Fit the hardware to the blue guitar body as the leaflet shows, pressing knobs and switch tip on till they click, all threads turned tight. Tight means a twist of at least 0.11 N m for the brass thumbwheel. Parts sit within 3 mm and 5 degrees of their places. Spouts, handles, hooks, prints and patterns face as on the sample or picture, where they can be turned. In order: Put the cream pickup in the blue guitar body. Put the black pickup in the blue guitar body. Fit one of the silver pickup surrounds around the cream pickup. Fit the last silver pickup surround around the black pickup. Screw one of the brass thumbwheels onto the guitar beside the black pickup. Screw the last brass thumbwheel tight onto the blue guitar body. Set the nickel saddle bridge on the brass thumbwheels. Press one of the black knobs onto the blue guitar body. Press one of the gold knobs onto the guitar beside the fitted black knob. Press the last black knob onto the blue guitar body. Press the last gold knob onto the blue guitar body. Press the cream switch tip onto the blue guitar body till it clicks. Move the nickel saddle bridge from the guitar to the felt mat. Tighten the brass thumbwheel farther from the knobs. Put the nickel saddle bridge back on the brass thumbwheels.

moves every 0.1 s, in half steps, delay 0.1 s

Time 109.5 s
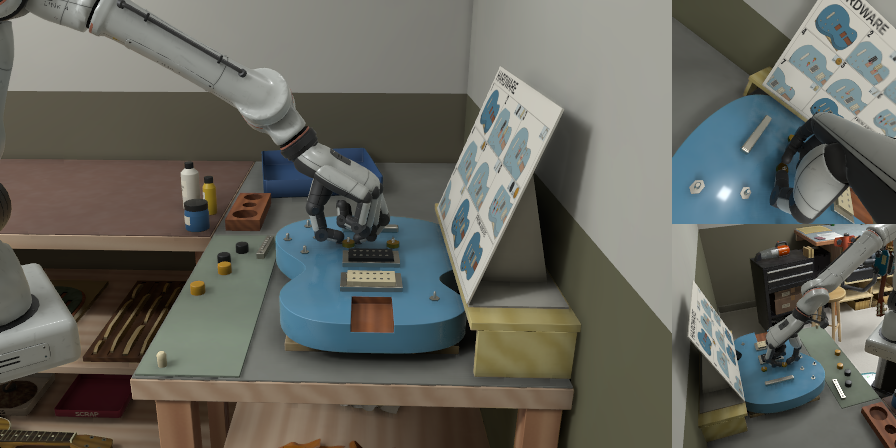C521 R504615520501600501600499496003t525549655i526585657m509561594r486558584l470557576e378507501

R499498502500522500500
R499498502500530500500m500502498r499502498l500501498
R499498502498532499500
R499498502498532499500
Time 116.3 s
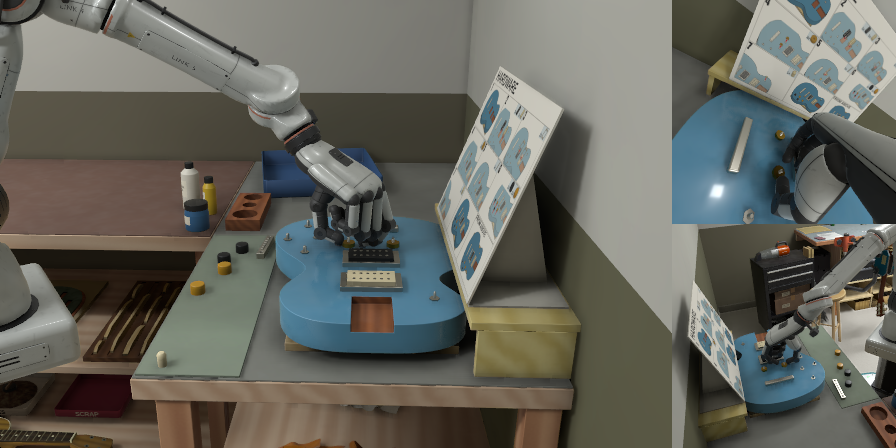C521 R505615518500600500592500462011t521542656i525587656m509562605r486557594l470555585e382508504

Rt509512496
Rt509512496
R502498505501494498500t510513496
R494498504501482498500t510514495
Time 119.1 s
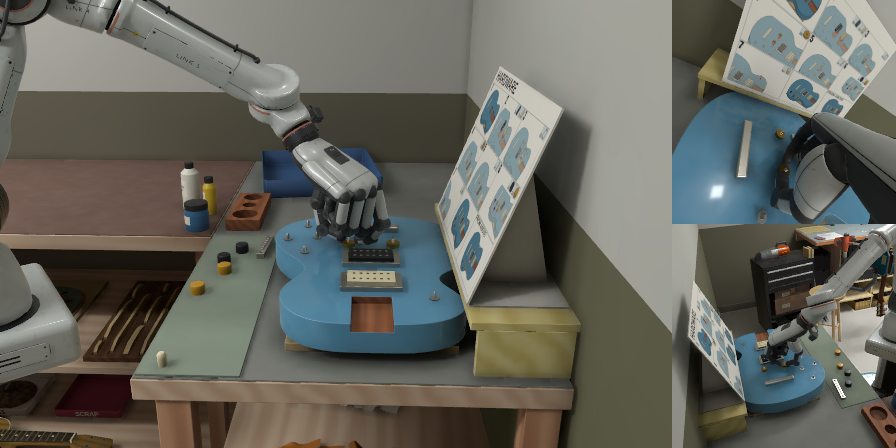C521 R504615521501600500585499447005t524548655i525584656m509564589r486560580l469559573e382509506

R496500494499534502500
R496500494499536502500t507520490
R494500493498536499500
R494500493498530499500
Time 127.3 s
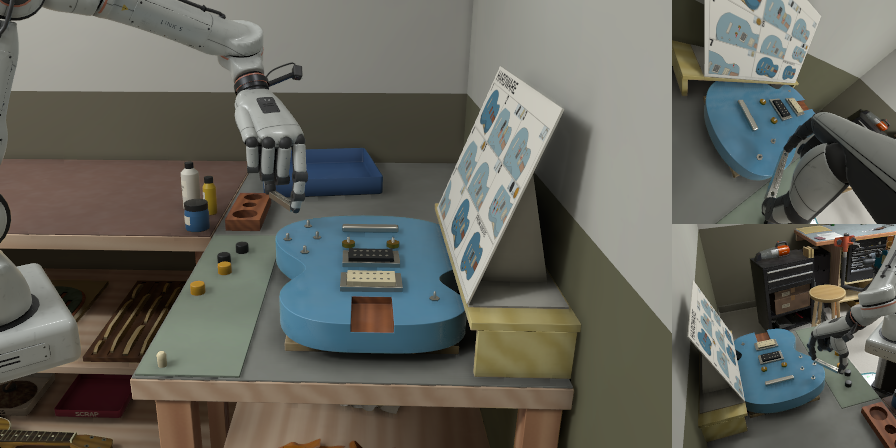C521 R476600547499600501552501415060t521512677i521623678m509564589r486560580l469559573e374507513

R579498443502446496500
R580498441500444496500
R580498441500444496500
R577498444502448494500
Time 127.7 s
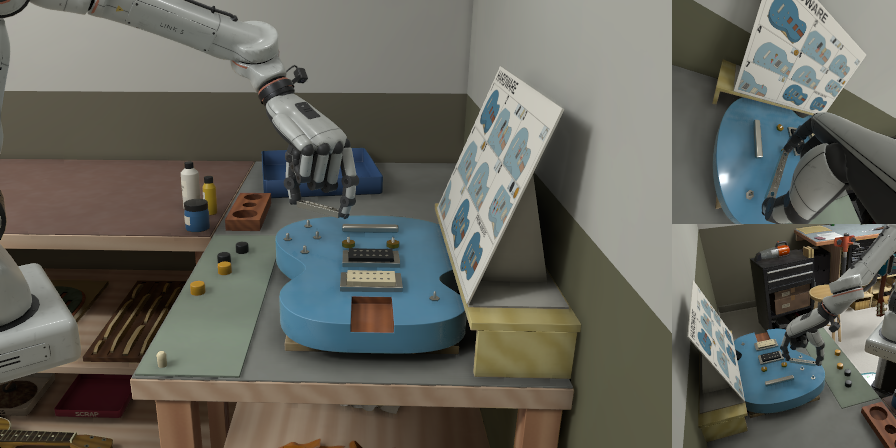C521 R493600534498600500583501444060t521512677i521623678m509564589r486560580l469559573e374506507

R576500446504450495500
R566500452502456494500
R552502459502464494500
R531510474502474496500
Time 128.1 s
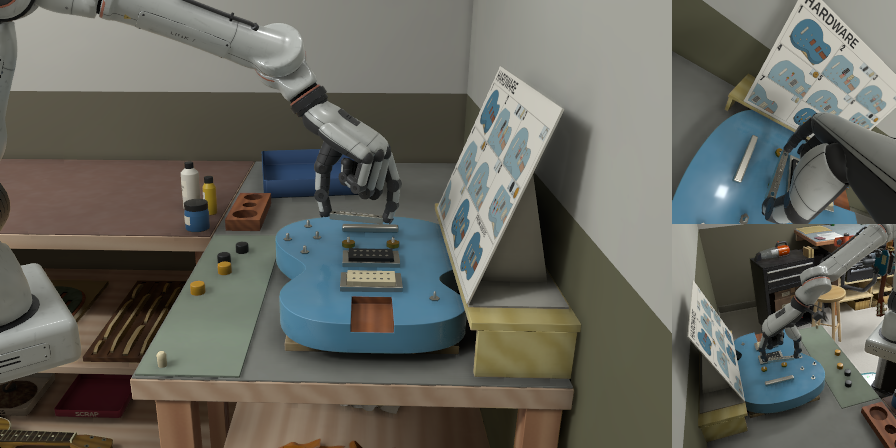C521 R509600523498600499598501479060t521512677i521623678m509564589r486560580l469559573e379507503

R514518488502484496500
R501518498502492496500
R498512499
R498504499
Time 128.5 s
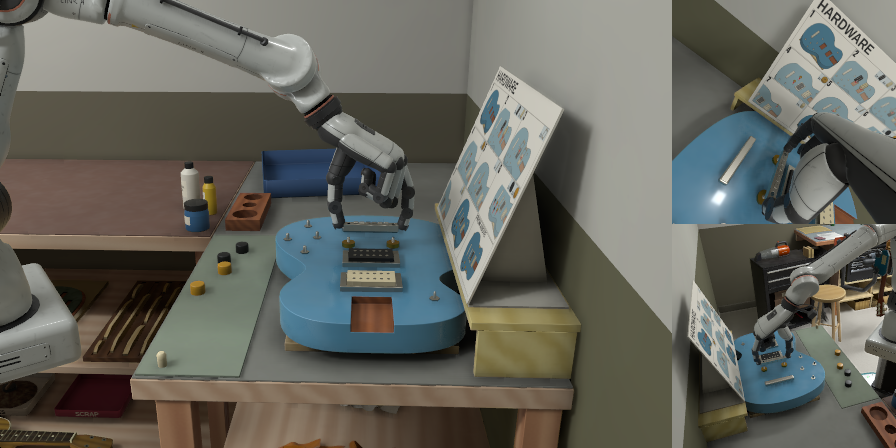C521 R513603520500600499600500494060t521512677i521623678m509564589r486560580l469559573e383508502

R498502499
R498500499
hold
hold
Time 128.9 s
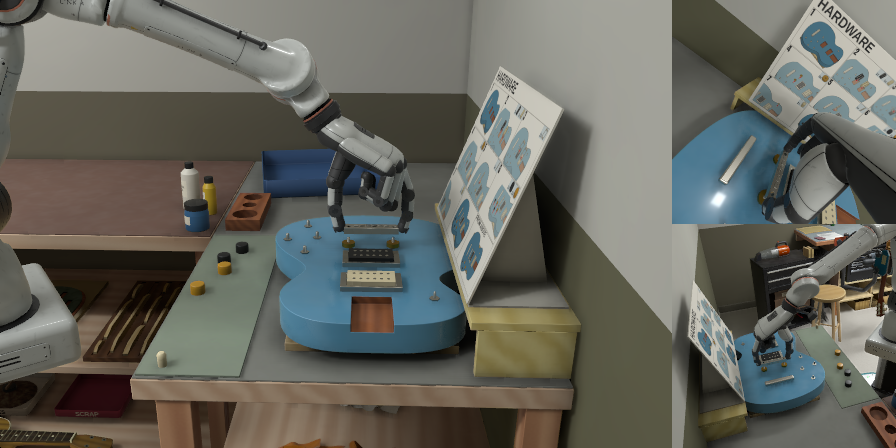C521 R513604520500600500600500494060t521512677i521623678m509564589r486560580l469559573e383508502

R497500501
R496504500
R496506500
R496506498
R499504497
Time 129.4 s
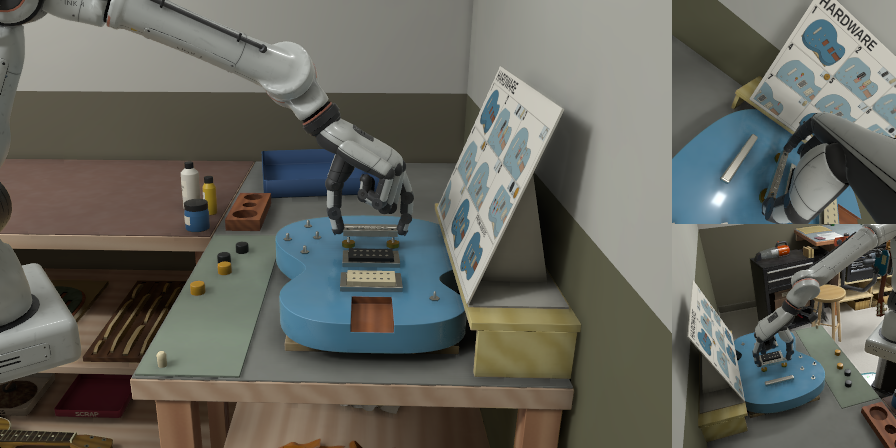C521 R513605520500600500600500494060t521512677i521623678m509564589r486560580l469559573e383508502

R501504498
R501504498
R498504499
R498506499
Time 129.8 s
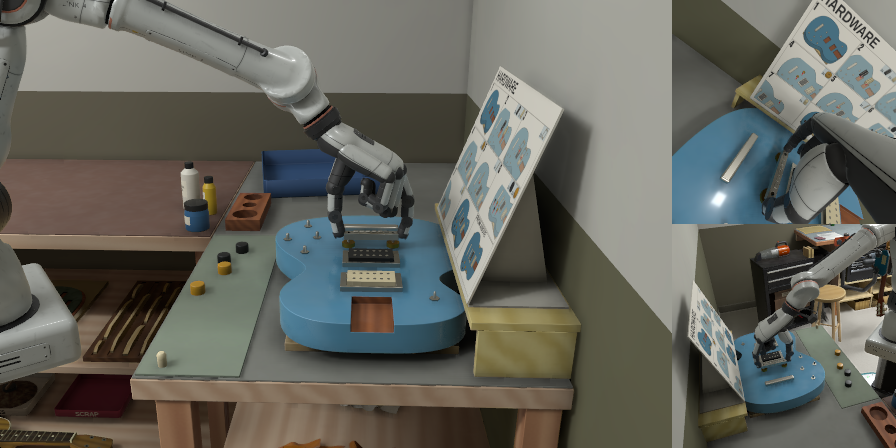C521 R513607520500600500600500494060t521512677i521623678m509564589r486560580l469559573e383509502

R498506499
R498508499
R498506499
R497506501
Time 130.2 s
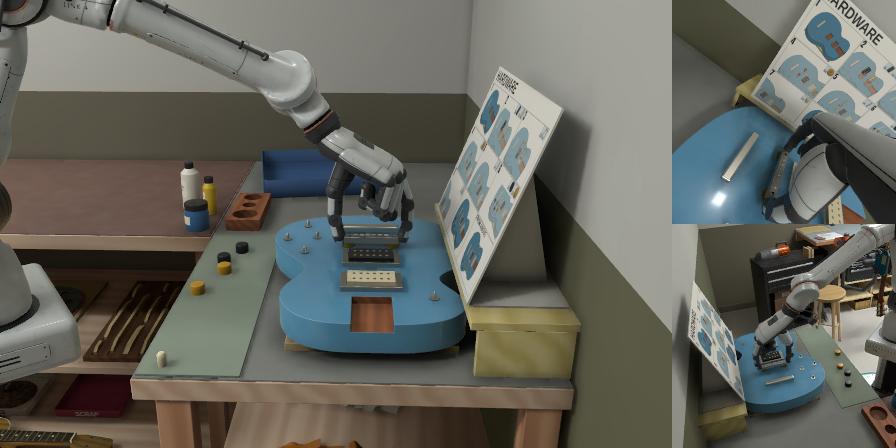C521 R513608520500600500600500494060t521512677i521623678m509564589r486560580l469559573e384509502

R498498499
hold
hold
hold
hold
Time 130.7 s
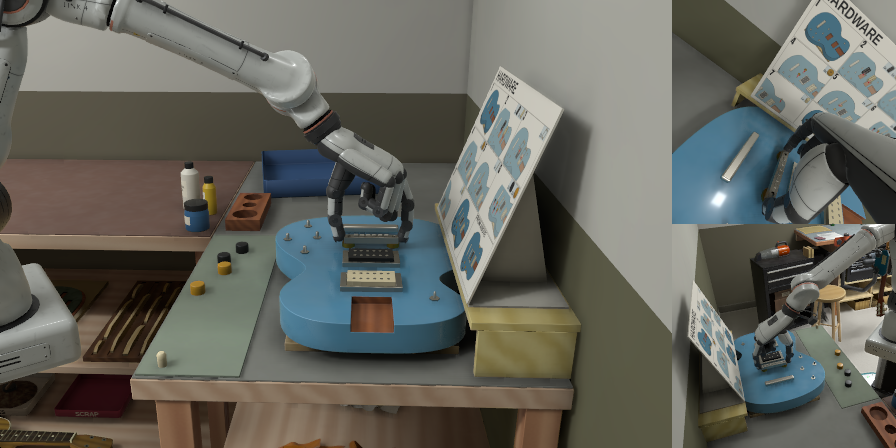C521 R513608520500600500600500494060t521512677i521623678m509564589r486560580l469559573e384509502

hold
R497500501t501509500i501491500
R497502501t500502500i500498500
Rt500499500i500501500
Rt500499500i500501500
Rt500498500i500502500
R498498499t500498500i500502500
R498486499t500497500i500503500
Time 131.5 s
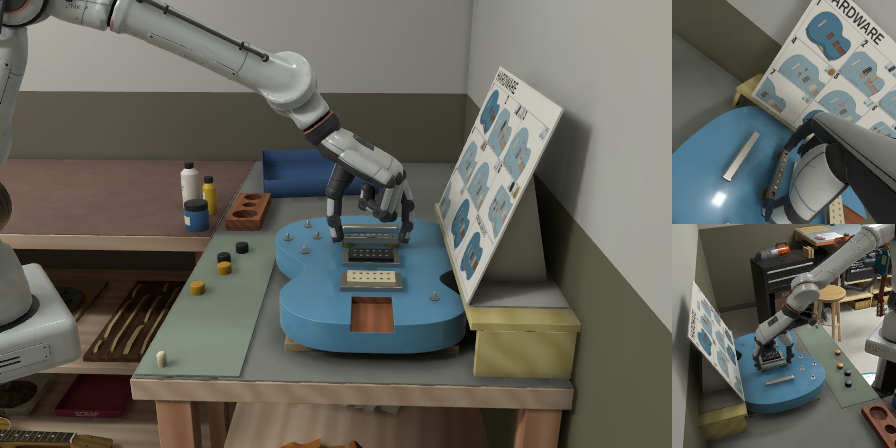C521 R513609520500600500600500494064t521510677i521626678m509564589r486560580l469559573e384509502

R496474498t500502500i500496500m500497517r500497514l501496512
R490466502500508500500t500509500i500489500
R481466509500518500500t501511499i500487500
R454476526500530500500t500510496i500487493r500500503
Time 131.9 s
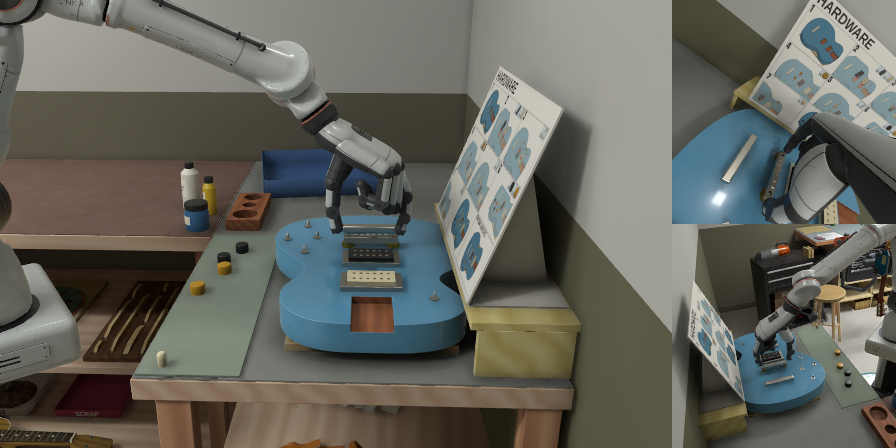C521 R512604521500600500599500490054t521514677i521619678m509561604r486557592l470555584e382508502

R427490538499538502500t501509492i501488485
R414498543499542502500t501510484i502488480
R413498545499546502500t501507486i502490487
R413500545499546502500t500502492i502490494
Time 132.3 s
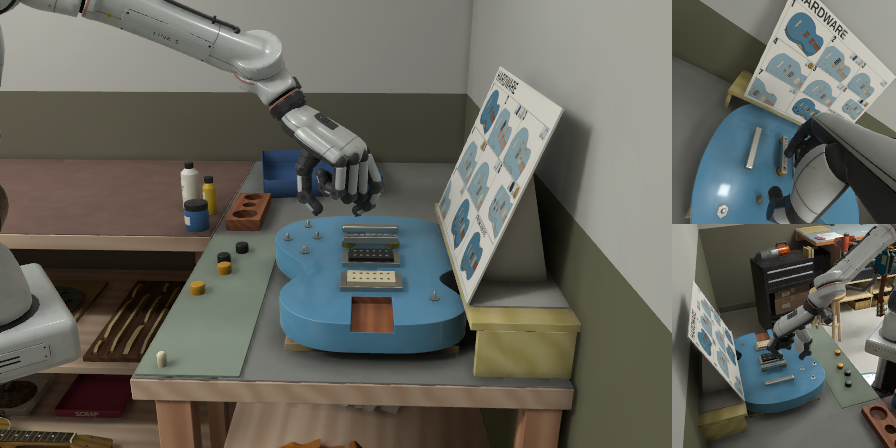C521 R497602528501600501592500462031t523529664i523601659m509561606r486557594l470555584e373505504

R410500546499546502500t501505493i501498499
R410502546498544504500t502510495i501496499
R410500546498544504500t500502499i500498499m500500499r500500499
R410502546500546504500t500498499i500498500m500501500r500500501
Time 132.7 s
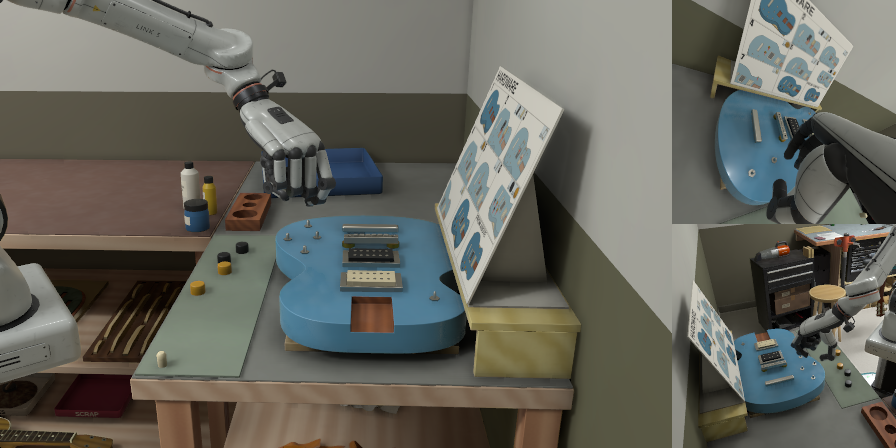C521 R478602538502600501574499433020t524536655i524595656m509561606r486557594l470555584e366504505

R411502545500546504500t500501499i500499500r500500501
R411506545499546506500t501502498
R416512542499544506500t501503499
R433538534500544504500t500504499i500497499m500500499r500500498l500500499
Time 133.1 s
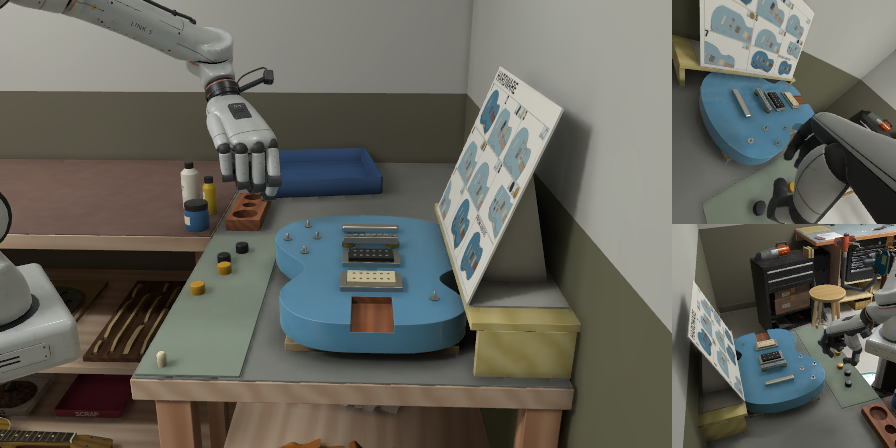C521 R460602548503600501547499412020t524536654i524593656m509562605r486557594l470555585e365505509

R456564522500542504500t500503500i500500501m499500500r500500499l501500500
R478568510500536504500i500499500
R493556501501526503500t500504500i500496499m500500497r500501497l500501498
R499540497501518503500t500501501i500501500m500500501r500500501l500500501
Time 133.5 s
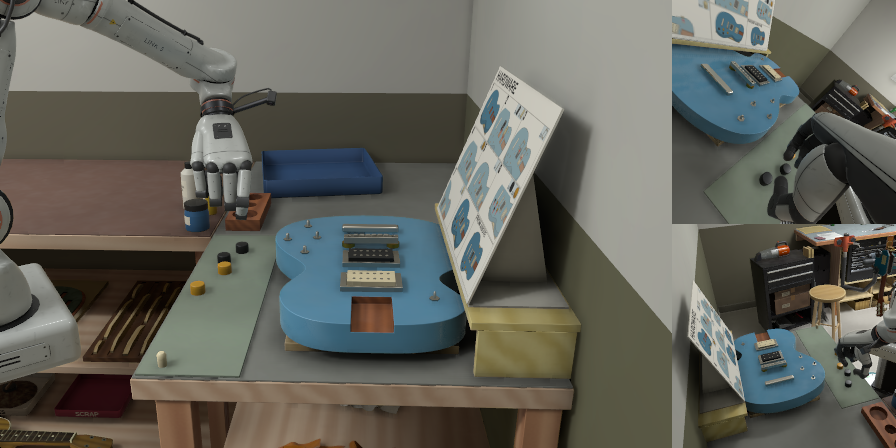C521 R452614552502600500519499402017t524539654i525592656m508562605r486557593l470555584e372507517

R499524497501512503500m500500501r500500501l500500501
R498514499t500499500
R498510499
hold
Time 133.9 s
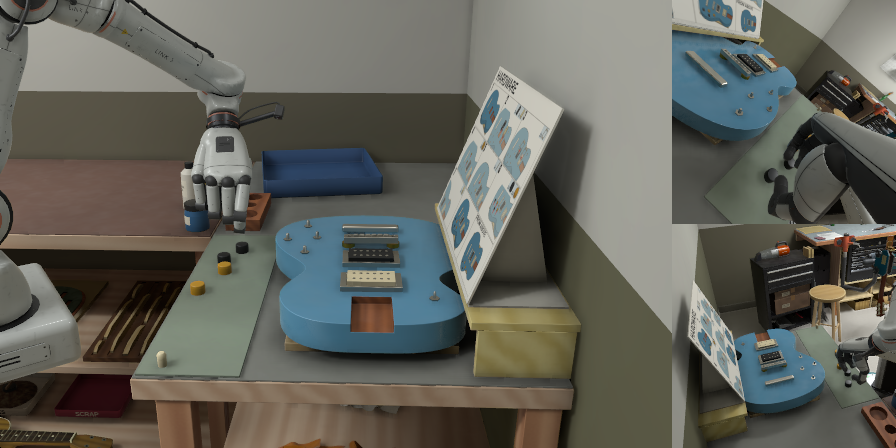C521 R452620552501600500512500401016t524540655i525593657m509562605r486557594l470556585e376509521

R499502497
hold
hold
hold
R498508499
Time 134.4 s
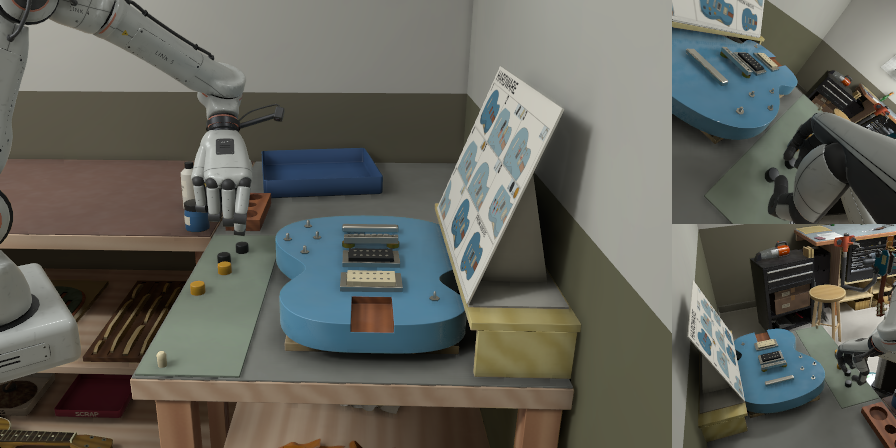C521 R452620552501600500513500401016t524540654i525593657m509562605r486557594l470556585e376509521

R498520499
R501526498
R501526498
R499524497
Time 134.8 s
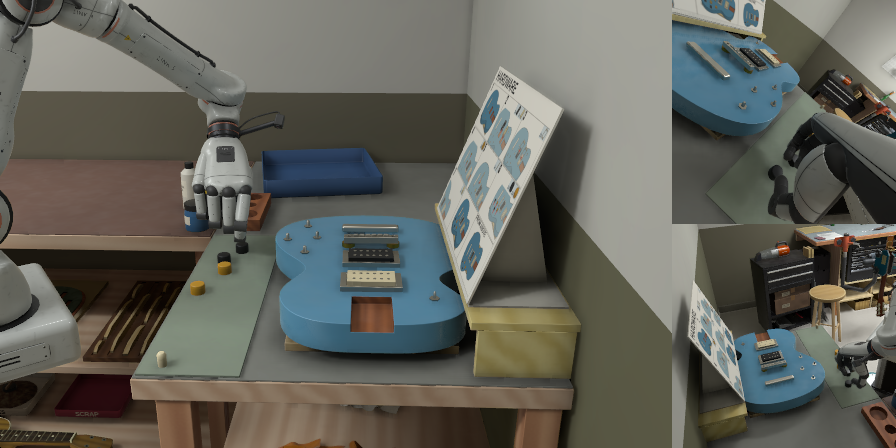C521 R452625552501600500513500401016t524540654i525593657m509562605r486557594l470556585e377510522

R499522497
R499518497
R499516497t500504500i500497500
R498510499t500506500i500495500
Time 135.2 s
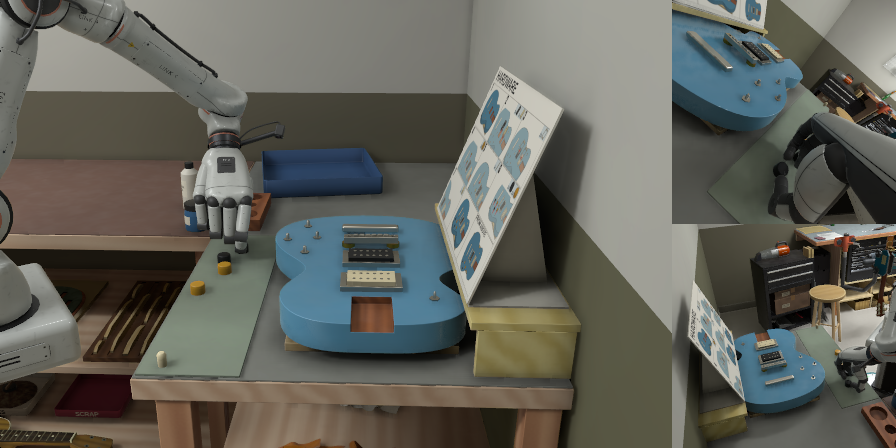C521 R452630552501600500513500401016t524540654i525593657m509562605r486557594l470556585e379511524

R498504499i500495500
Ri500495500
Rt500497500i500495500
Rt501499499i501497498m500500499r500500499l500500499
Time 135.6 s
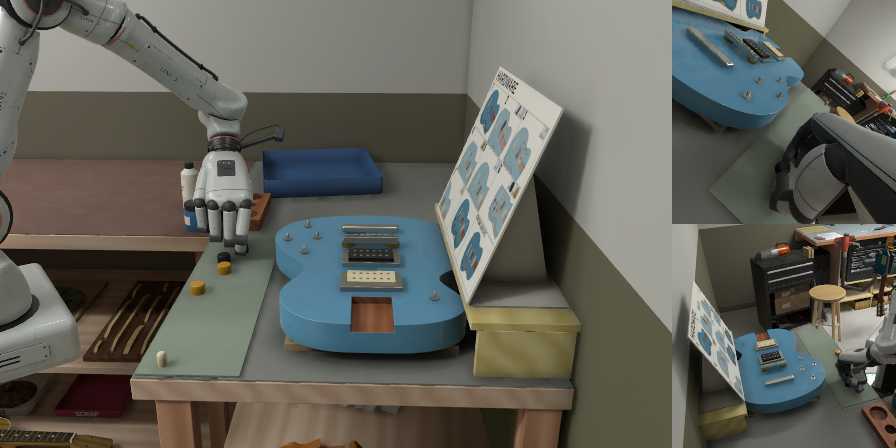C521 R452631552501600500513500401009t524545655i525589657m509562605r486557594l470556585e380512524

Rt501505497i501494496m500500496r500500496l501500496
Rt501510496i501492495m500500495
Ri501493497m500500495r500500496l501501496
Rt501509497i501492497m500500496r500500496l501501496
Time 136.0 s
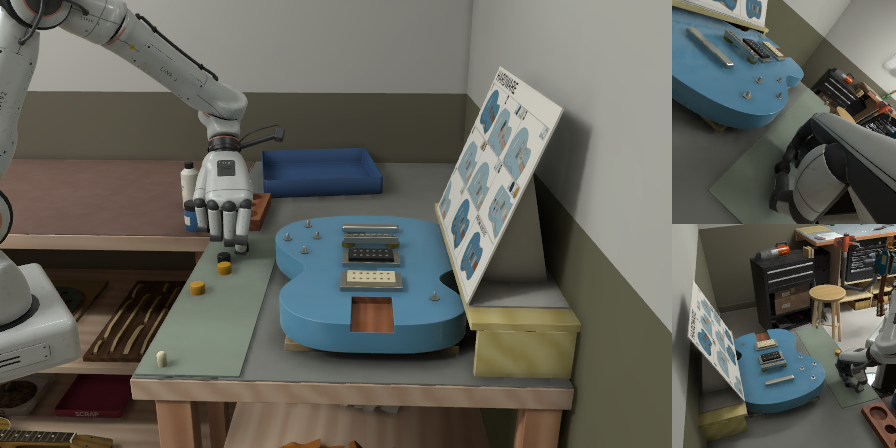C521 R452631552501600500513500401007t524545653i525586655m509562600r486557590l470556581e379512524

Rm500500496r500501496
R501496498t501509497i501491497m500500496r500501496l500501497
R501486498500502500500m500500496r500501496l500501497
R499472497t501510497i502491497m500500496r500501496l500501497
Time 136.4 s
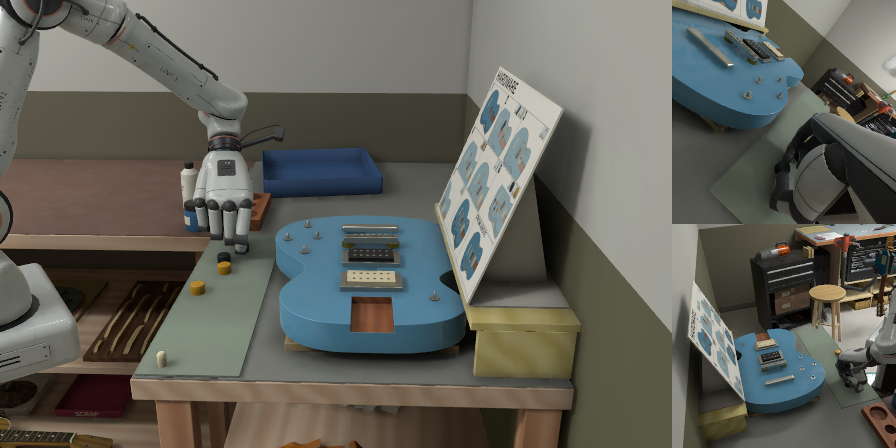C521 R452630552501600500513500401007t524546654i525586656m509562595r486558585l470557577e379512524

R499448497500504500500i502490496m500500496r500501496l500501497
R501428498500506500500
R514410497500508500500m500502497r499502498l500501498
R529412493500510500500
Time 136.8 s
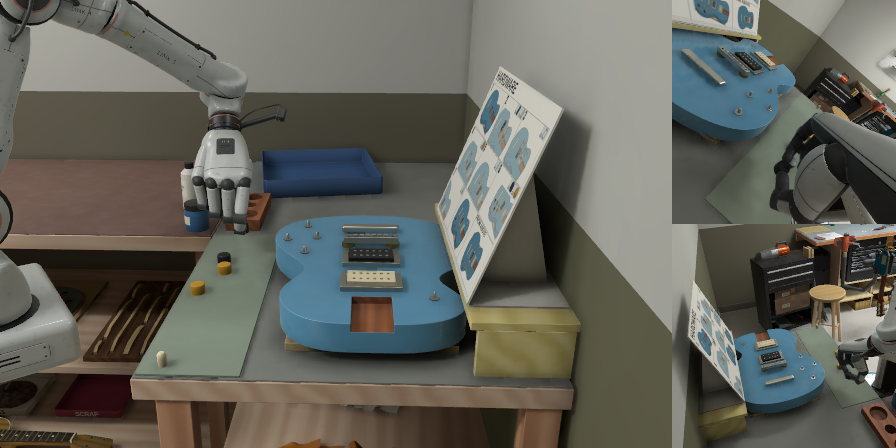C521 R452618552501600500509500400006t524546654i526586657m509562591r486559581l469559573e377510521

R559436489500510500500
R585464484500510500500r500502499
R600486480500510500500
R603496479500510500500
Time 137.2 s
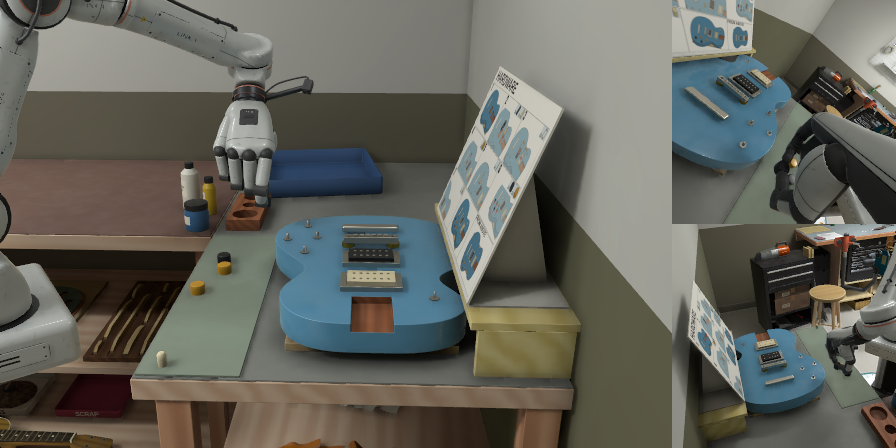C521 R466606550501600501501501400007t524546654i525586657m509564589r486561580l469559572e381511521

R586504483500508500500
R569504486499506497500
R539512491499504497500
R516518494
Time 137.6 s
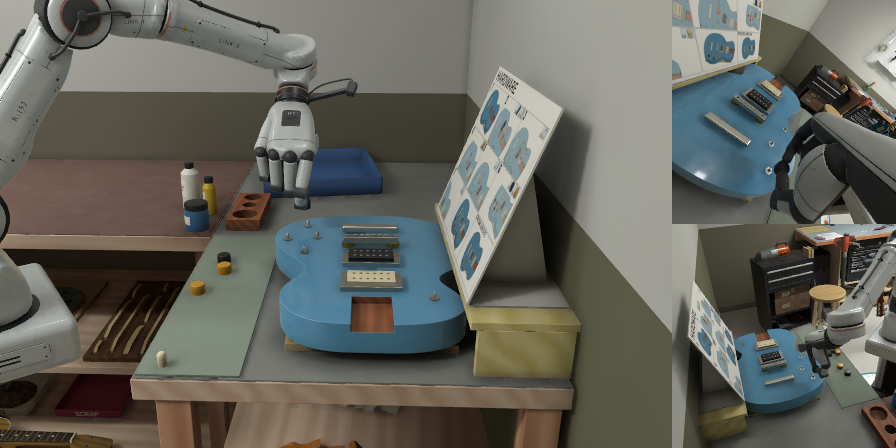C521 R484606547500600500495500400007t524546654i525586657m509564589r486561579l469559572e394519525

R503518499
R500510500
R498506499501502498500
hold
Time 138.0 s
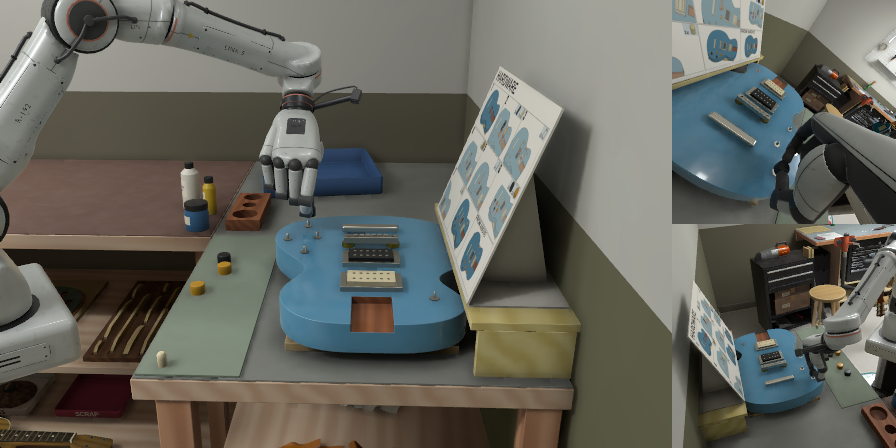C521 R485610547501600500495500400007t524546654i525586657m509564589r486561579l469559572e397521526

R499502497
hold
hold
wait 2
R496502498
